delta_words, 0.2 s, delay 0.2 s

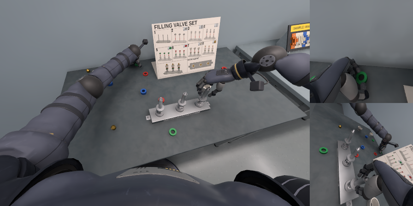R 236 387 311, 0 100 -1, -92 0 40, 25, tips 15 27 124, 23 66 125, 6 67 125, -10 42 58, -22 40 53. L -134 504 683, 24 94 25, 73 0 -69, 18, tips 17 -23 107, 17 -69 108, 6 -44 66, -10 -40 59, -21 -39 53. Base. Camera 504, 0 83 55, 100 0 0

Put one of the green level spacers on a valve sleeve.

R right 0 open 2t500499500i500502500m501501500r500499506l500499504 L up 6 close 15t500494497i501508497m500499496r499498498l500499499 B500500500
